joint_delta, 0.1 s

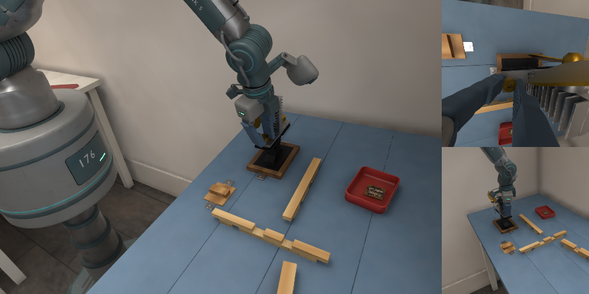R joints -6 49 94 25 32 19, 641 118 920, 9 24 -97, 55 80 25, 22. Torso joints 278. Base. Camera 733 -509 1340, -28 77 -58, 96 25 -12

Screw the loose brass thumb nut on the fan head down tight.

R498495510500484544512 B500500500
